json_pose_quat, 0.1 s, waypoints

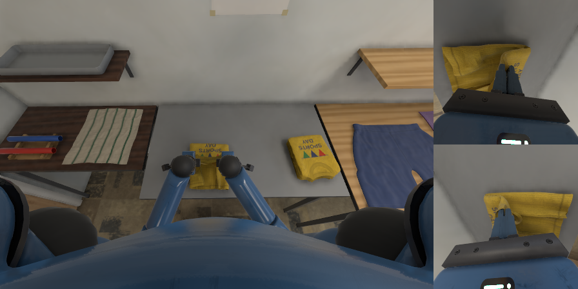R 422 -45 105, 49 0 -87, -87 0 -49, 2. L 423 114 105, 49 0 -87, 87 0 49, 7. Base. Head 0 60. Camera 97 0 821, 50 0 -87, 0 -100 0
{"right": {"position": [0.422, -0.045, 0.105], "rotation": [0.177, -0.683, 0.685, -0.180], "gripper": 0.002}, "left": {"position": [0.423, 0.114, 0.105], "rotation": [0.178, 0.685, 0.683, 0.179], "gripper": 0.007}, "base": [0.000, 0.000, 0.000], "head": [0.000, 1.047]}

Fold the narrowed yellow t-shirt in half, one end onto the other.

{"right": {"position": [0.407, -0.045, 0.090], "rotation": [0.175, -0.684, 0.685, -0.177]}, "left": {"position": [0.403, 0.114, 0.090], "rotation": [0.170, 0.687, 0.685, 0.170], "gripper": 0.008}, "head": [0.004, 1.047]}
